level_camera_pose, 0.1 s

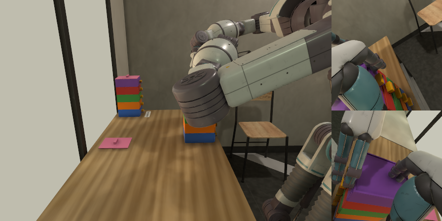R 166 228 1150, 0 100 -1, -34 -1 -94, 119, tips 21 -19 149, 30 135 151, 6 136 152. L 262 252 1035, 0 100 -1, 1 -1 -100, 119, tips 22 18 149, 29 -130 153, 7 -136 152. Base. Camera 509, -1 31 95, 100 3 0
R541557537500600499466499406119t500500500i500500500m500500500 L565563509500600499501499400119t500500500i500500500m500500500 B500500500

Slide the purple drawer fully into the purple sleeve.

R542557538501600500466501406119m500499501 L564563509500600499501499400119i500495497m499501500
